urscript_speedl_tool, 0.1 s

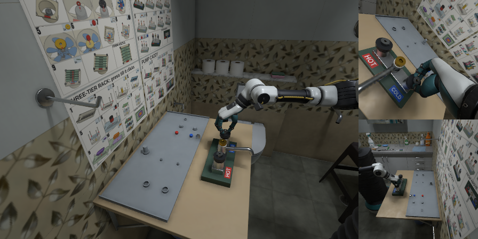R 198 509 673, 0 100 0, -100 0 -1, 16, tips 14 31 124, 24 63 125, 6 62 124, -10 40 61, -21 40 56. Base. Camera 638, -2 55 84, 100 3 0

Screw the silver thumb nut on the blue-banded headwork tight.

speedl(in_tool([-0.001, -0.003, -0.001, 0.01, 0.01, 1.66]), a=5)
rq_move(252)
set_thumb([0.007, 0.022, -0.008])
set_index([-0.006, -0.012, -0.003])
set_middle([-0.001, -0.012, -0.013])
set_ring([0.000, 0.000, -0.013])
set_little([0.000, 0.000, 0.000])
set_base([0.000, 0.000, 0.00])
